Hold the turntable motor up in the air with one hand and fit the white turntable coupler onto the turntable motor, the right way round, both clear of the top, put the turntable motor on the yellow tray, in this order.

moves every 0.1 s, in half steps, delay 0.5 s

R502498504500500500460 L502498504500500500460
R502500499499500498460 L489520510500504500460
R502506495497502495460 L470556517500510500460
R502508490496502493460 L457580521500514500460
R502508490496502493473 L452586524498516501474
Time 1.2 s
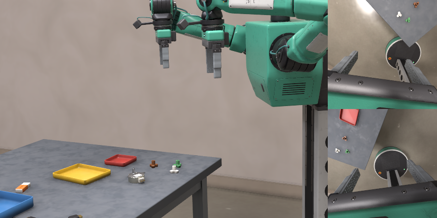C512 R499558728501600500490500600110e502518820 L536557641501600500491500600110e618510599

R502508490496502496500 L453584526499516503500
R503508492496504496500 L455584527501516502500
R504506491496504493500 L455584527501516502500
R503506492496502493500 L453584526501516502500
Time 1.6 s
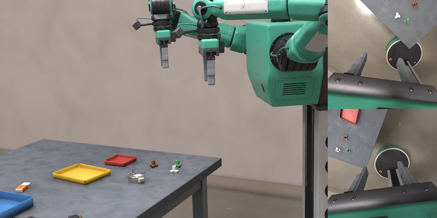C512 R499559727503600499491501600057e502519820 L531565643501600500496500600059e615508600

R502508490496502493500 L453584526501516502500
R502508490495502494500 L454584525501516502500
R503508492495502494500 L456584524500516504500
R504506491496502493500 L458584523500518504500
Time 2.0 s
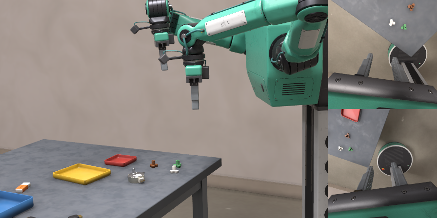C512 R499561724508600496493504600042e501521818 L521585648502600500508500600044e600504602

R504506489496502493500 L469580518501522502500
R502508490497502495500 L483574511501526502500
R504506494498502496500 L496554504501520502500
hold
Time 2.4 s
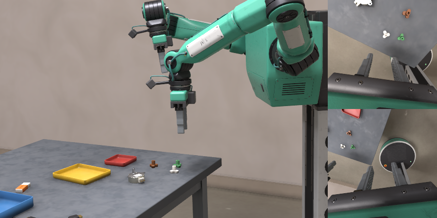C512 R499563721513599493495507600042e500524817 L510604653502600500520500598044e580503607

L504500503499502503500
hold
hold
hold
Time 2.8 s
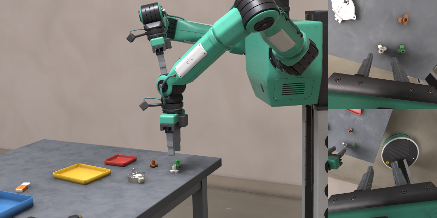C512 R499565719518598491497509600042e499527816 L505621656501600500536500593044e564508611

R501498502
R502496504
R504496504
hold
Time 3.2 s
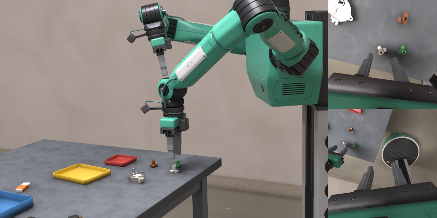C512 R500565719518598491498510599042e499527816 L505622656500600500538500593044e563509611

L501496502
hold
L501502502
L501516502
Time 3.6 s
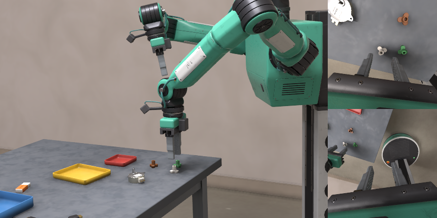C512 R499565719518598491498510599042e499527816 L505623656500600500538500593044e563510611

L500530500
L498532501
L500528500
L501522502500500500500
L502516504
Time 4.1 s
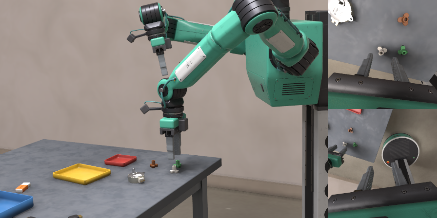C512 R500565719518598491498510599042e499527816 L505623656500600500538500593044e563510612

L501506502
hold
hold
L504498503500500500460
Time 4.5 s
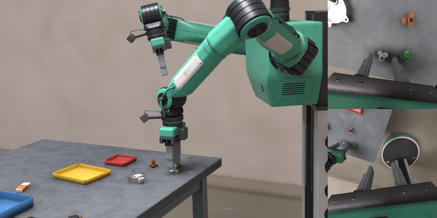C512 R500565719518598491498510599042e499527816 L504630656500600500538500593044e559513612

L504498503500500500460
L501498502500500500460
L501498502500500500477
hold
hold
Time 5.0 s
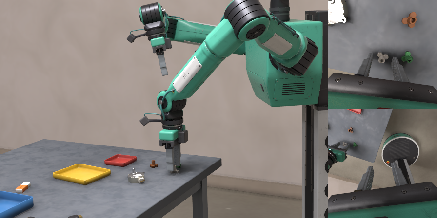C512 R500565719518598491498510599042e499527816 L504632656500600500538500593044e558514613

hold
hold
hold
hold
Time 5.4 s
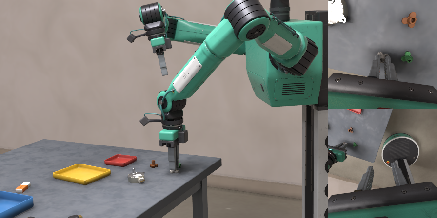C512 R500565719518598491498510599042e499527816 L504632656500600500538500593011e558514613

L504498503
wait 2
R502500499496502497500 L501490502501502502500
R500512482492506488500 L499458503504508512500
R498526465488510477500 L497428504506514521500
R498532456487514473500 L496436500509518527500
R497532454486514471500 L495462498509520527500
R497530453484514472500 L493476499509520527500
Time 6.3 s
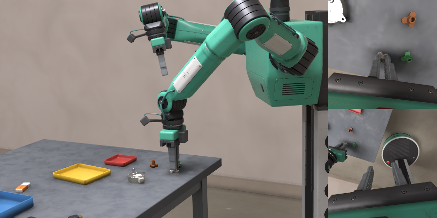C512 R500565719518598490498510599042e499527816 L504632656500600500538500593011e558514613

R495530453484514472500 L493480499509518527500
R498530456484514472500 L496478500510518529500
R498530456485514474500 L495478498510520529500
R497528454486514471500 L497478499509520527500
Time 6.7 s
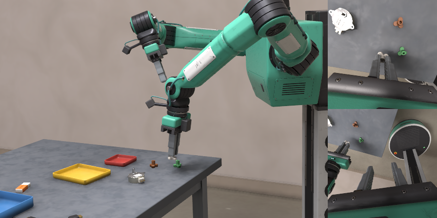C512 R499571711533592480509518598042e498535813 L503620656484599507548502588011e571512607

R495528453486514471500 L495478498509518527500
R494528456484514472500 L495476498509518527500
R496526455485514474500 L497476499509520527500
R494526456485514474500 L497476499510520529500
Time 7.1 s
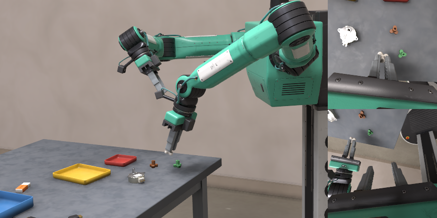C512 R498578700550580466524526594042e497548808 L501616655466592518560507580011e585518599

R495528453484514472500 L497476499510518529500
R493528454486514471500 L497476499509518527500
R494526456486514471500 L498476501509520527500
R492526457485516474500 L500476500509520527500
